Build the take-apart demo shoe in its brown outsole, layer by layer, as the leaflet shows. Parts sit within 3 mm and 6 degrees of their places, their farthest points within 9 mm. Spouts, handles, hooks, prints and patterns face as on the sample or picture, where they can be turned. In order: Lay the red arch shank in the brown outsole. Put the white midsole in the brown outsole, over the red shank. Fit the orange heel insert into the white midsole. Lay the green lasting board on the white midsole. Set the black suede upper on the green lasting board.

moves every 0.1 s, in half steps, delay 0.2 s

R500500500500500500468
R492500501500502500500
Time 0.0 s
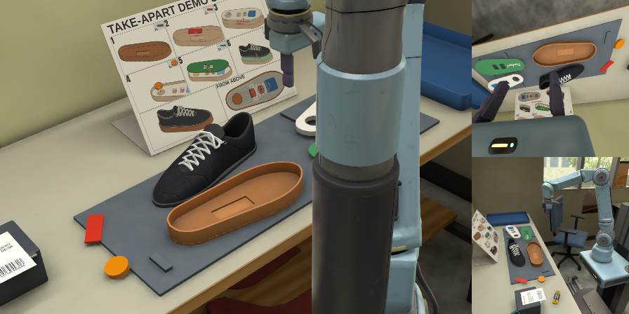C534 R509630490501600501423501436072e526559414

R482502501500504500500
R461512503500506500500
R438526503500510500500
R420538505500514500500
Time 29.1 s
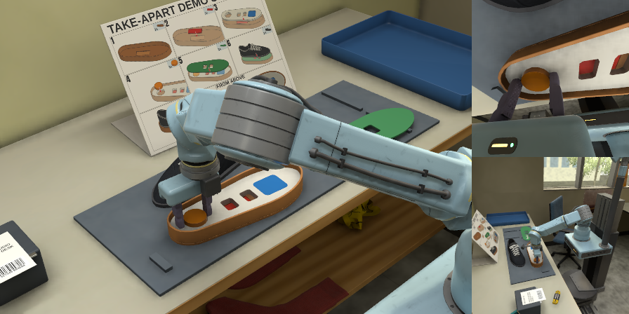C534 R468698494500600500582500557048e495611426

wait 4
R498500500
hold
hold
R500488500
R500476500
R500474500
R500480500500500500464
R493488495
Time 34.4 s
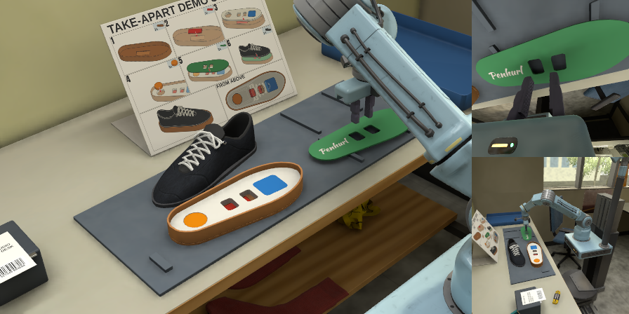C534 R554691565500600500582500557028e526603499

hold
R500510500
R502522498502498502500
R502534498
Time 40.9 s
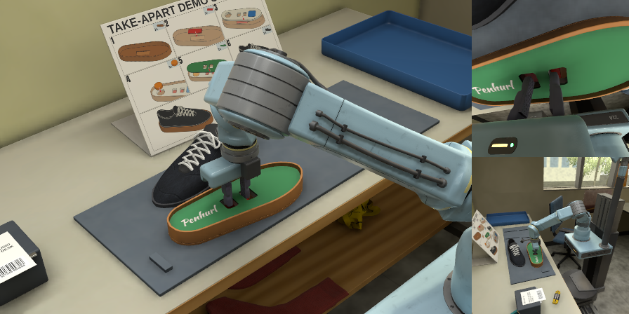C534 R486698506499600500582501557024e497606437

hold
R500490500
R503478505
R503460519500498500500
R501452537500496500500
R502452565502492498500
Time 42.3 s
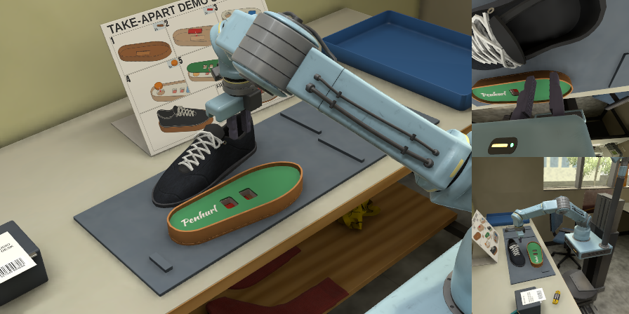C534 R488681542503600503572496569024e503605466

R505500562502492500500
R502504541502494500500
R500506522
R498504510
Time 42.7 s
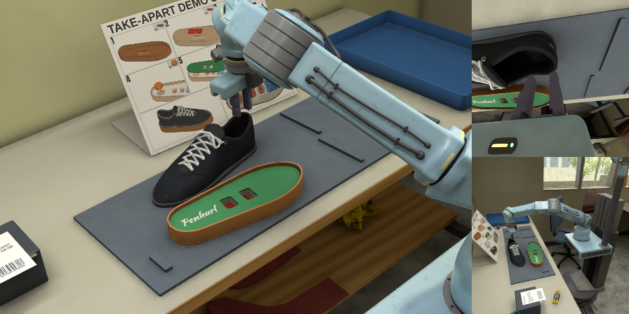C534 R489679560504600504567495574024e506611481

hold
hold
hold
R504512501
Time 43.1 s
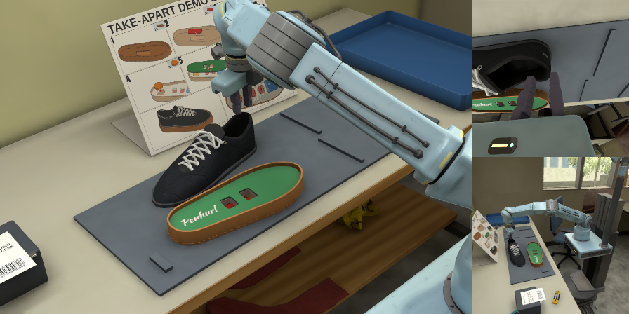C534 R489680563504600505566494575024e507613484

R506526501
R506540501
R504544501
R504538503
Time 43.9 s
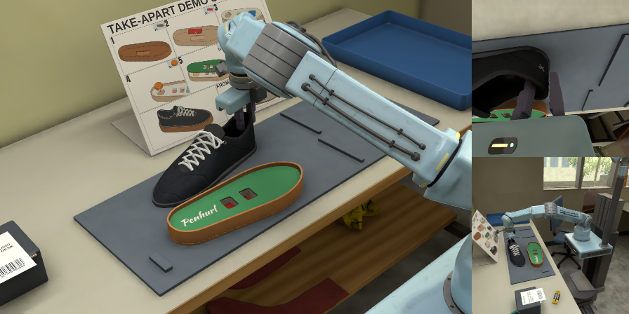C534 R490691564504600505566494575024e505618486

R500500500500500500477
hold
hold
hold
hold
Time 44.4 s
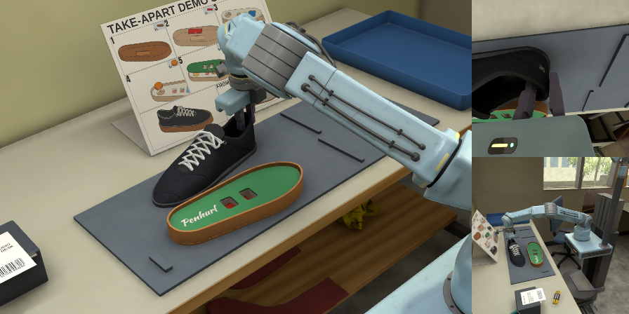C534 R490691564504600505566494575017e505618486

hold
R500494500
R500486500
R500470500
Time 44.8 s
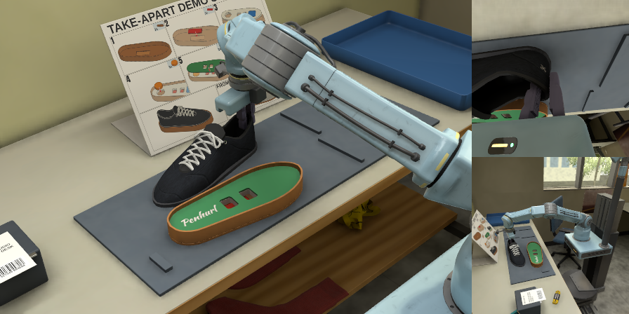C534 R490691564504600505566494575014e505618486

R500454500500500500500
R500446500
R498448500
R500460500
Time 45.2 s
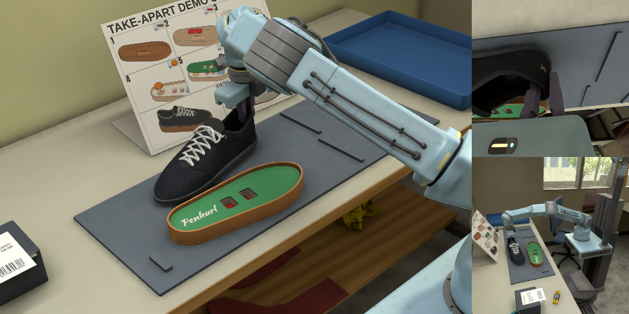C534 R490685564504600506566493575014e506615485

R500474500
R500486500
hold
R500498500
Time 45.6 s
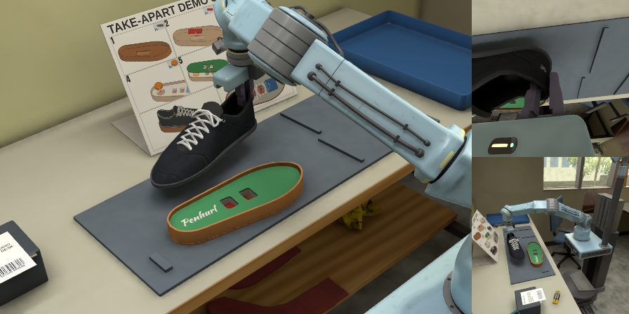C534 R490676564504600506566493575014e508611484

R500498500498500502500
hold
hold
R494498499498492502500
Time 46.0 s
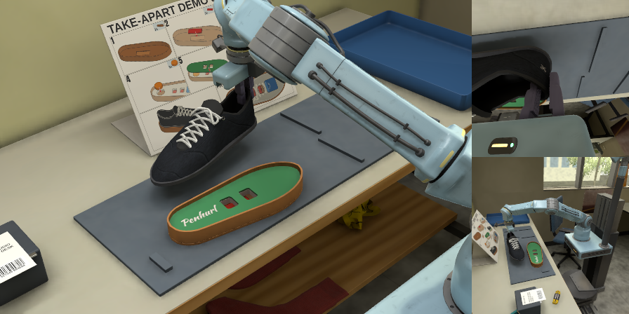C534 R490676564504600505566493575014e508611484

R488496500498482502500
R478496500496466501500
R467498500496450501500
R454500494493438503500
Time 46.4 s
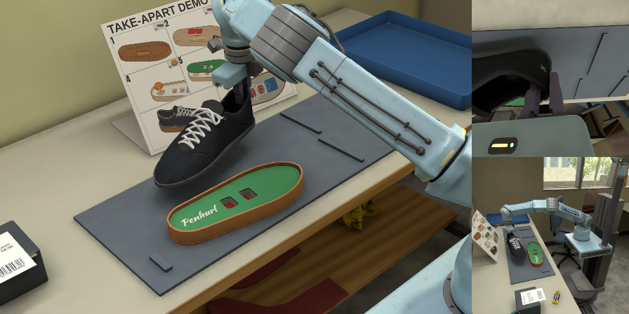C534 R488676564504600505558493581014e509611485

R444500485493434503500
R437500476496432501500
R435500466496430501500
R435500455496430501500
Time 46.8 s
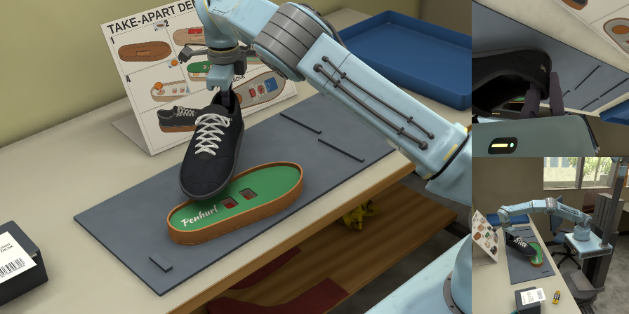C534 R478676562502600503514497599014e510612488

R435500445496430501500
R437500435496432501500e483496470
R439498425496430501500
R444500418496430501500
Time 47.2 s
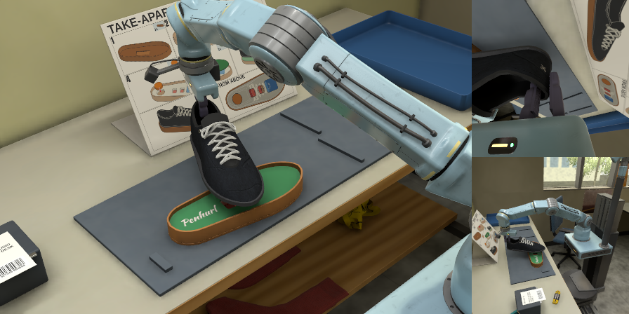C534 R464676552500600502462498592014e508612485

R449498411496430501500
R457498402496430501500
R466496400498430502500
R477496396498430502500
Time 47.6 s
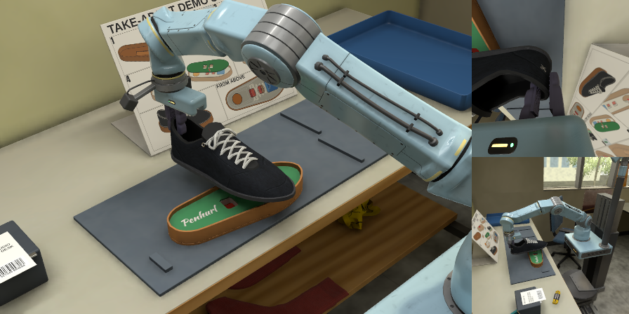C534 R452676534498600500420499560014e505608476

R485494393498430502500
R496494391498430502500
R505496397500432502500
R514496401500432502500
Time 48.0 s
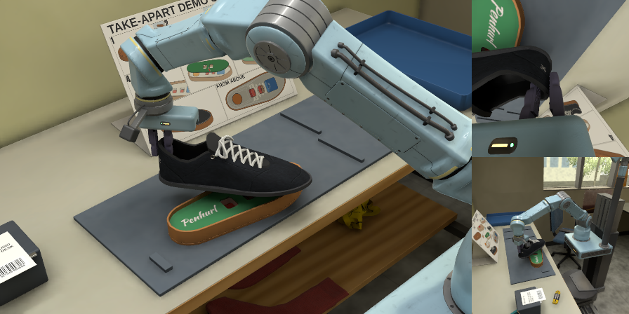C534 R447676511496600498401496509014e507598465

R521496410500438502500
R524498427502448500500
R525500444502458500500
R519500465500472500500
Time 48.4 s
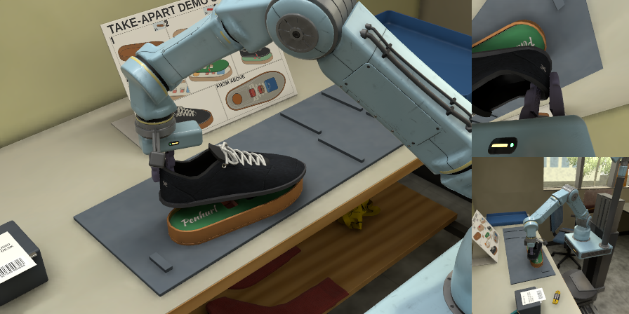C534 R451675490494600496408493461014e514587456

R512500480500484498500
R504500491502492498500
R500500498502498498500
R502498502503500496500
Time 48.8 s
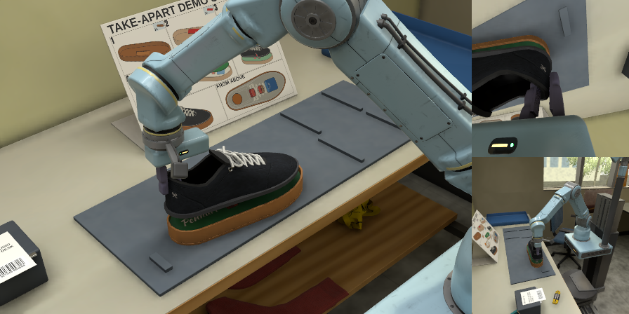C534 R454676483494600496418493444014e518582454

hold
hold
R500508500
R500516502
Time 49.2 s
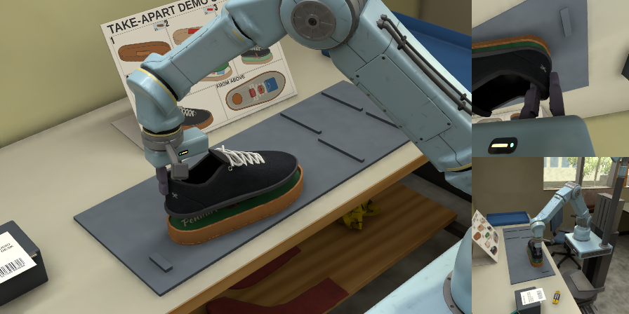C534 R454676483495600497418494443014e518582453

R500520502
R502520502
R500518502
R502512502
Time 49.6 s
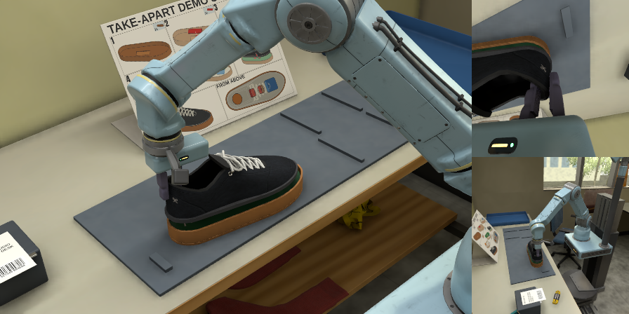C534 R454679484495600497418494443014e517584454

R506506503
R511504506
R509508506
R505512505
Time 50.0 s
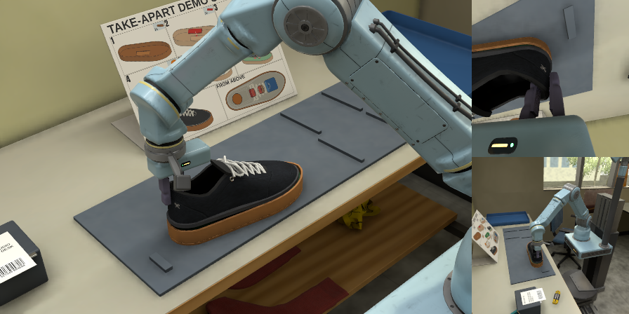C534 R455682484495600497418494443014e516585455

R502516502
R502518500
R502518500
R502514500
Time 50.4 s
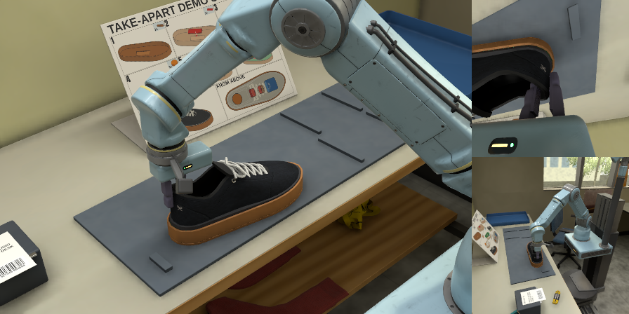C534 R455684485496600498418496443014e515586455

R502510502
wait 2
R502512502498500502510
hold
R504510503500500502500
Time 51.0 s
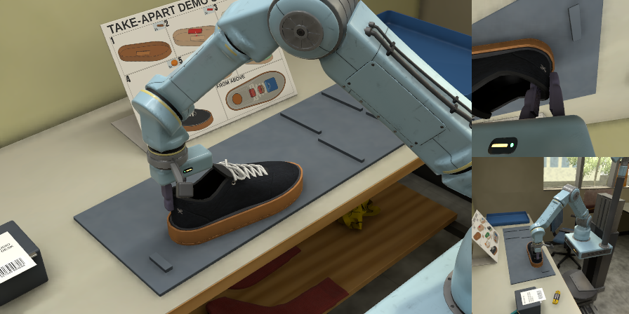C534 R455685485496600498418496443014e514586455

hold
R502496500
R500482502
R500458502
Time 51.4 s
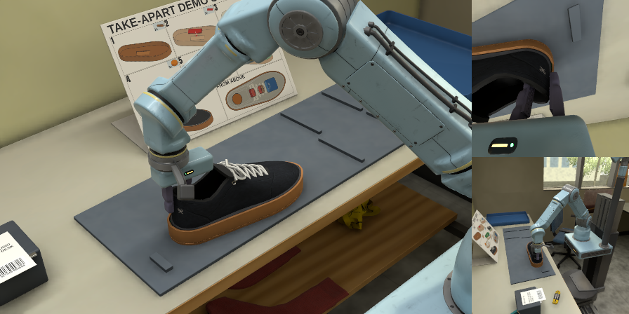C534 R455687485495600497418494443025e514586455

R500434500
R509432506
R529446520500500498500
R552466536
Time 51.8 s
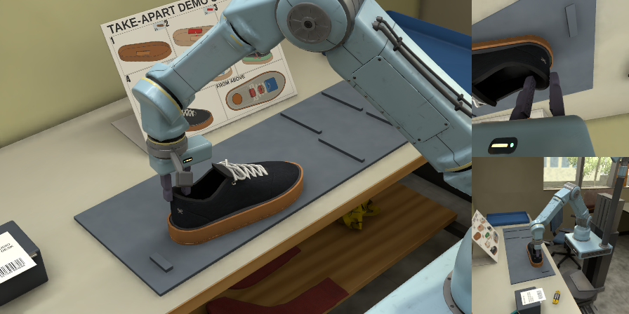C534 R455678485495600498418494443025e518583454

R574486550503500496500
R588498561503500494500e538476515
R588500561503500494500e536480517
R583504556503500496500e533482518
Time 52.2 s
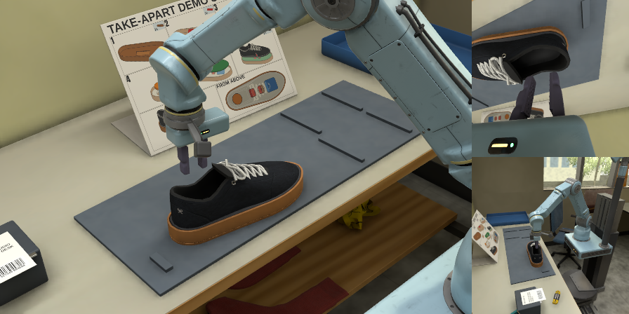C534 R466670492496600499418496443025e526577456

R567512545
R545522531502500498500
R523534517
R506536503500500498500
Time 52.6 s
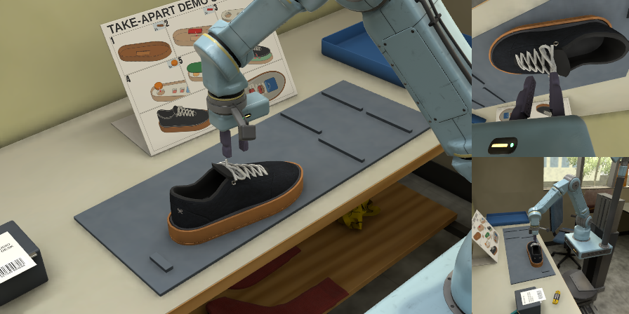C534 R483671504499600500418499443025e533573460

R500534500
R500526500
R500522500
R500524500
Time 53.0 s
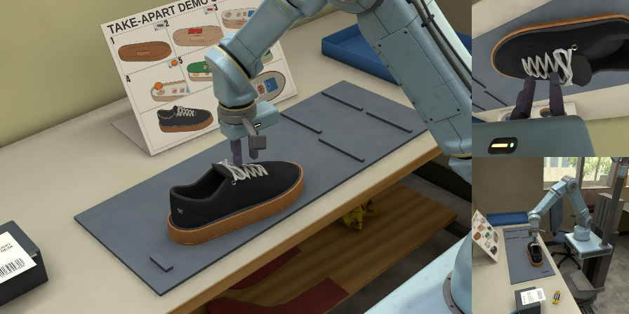C534 R486679506500600501418500443025e530575463

hold
hold
R500512500
R500498500500500498540
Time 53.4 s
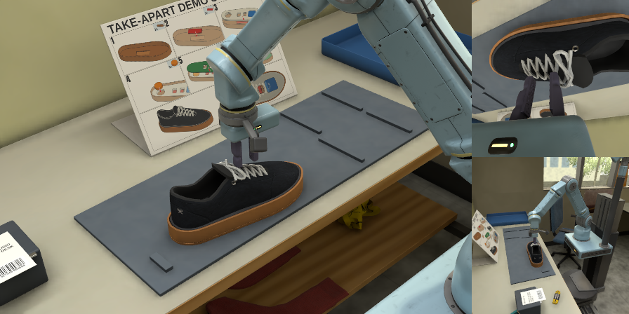C534 R486679506499600501418499443025e530575463

R500468500502500500540
R498436500502500500540
R498412500502500500538
R498410500
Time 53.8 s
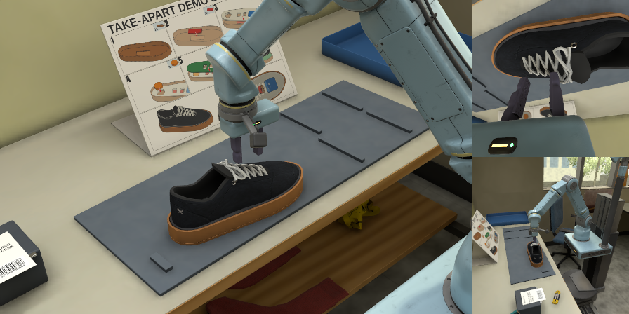C534 R486674506499600501418500443041e532574462

R500418500
R500438500
R498460502
R500476500
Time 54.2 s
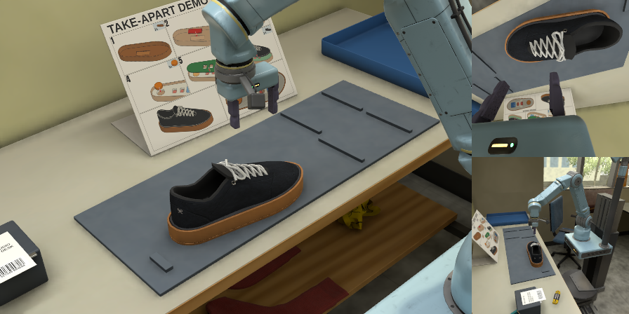C534 R486656506499600502418500443072e540568458

R500488500
R500496500
hold
hold
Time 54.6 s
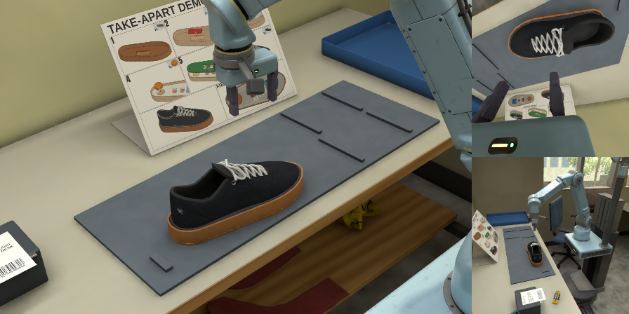C534 R486651506499600502418500443072e542567457

hold
hold
hold
hold
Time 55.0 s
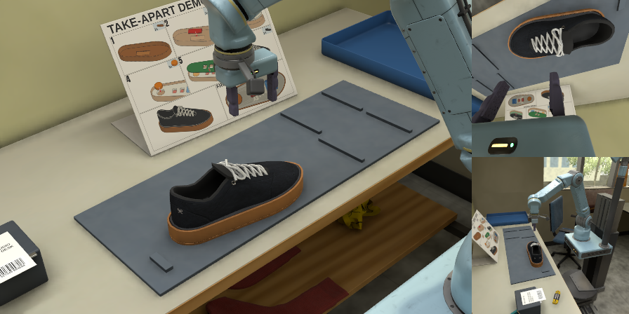C534 R486651506499600502418500443072e542567457

hold
hold
hold
hold
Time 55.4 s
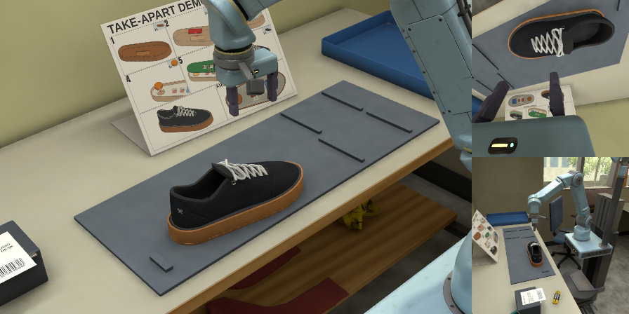C534 R486651506499600502418500443072e542567457

done
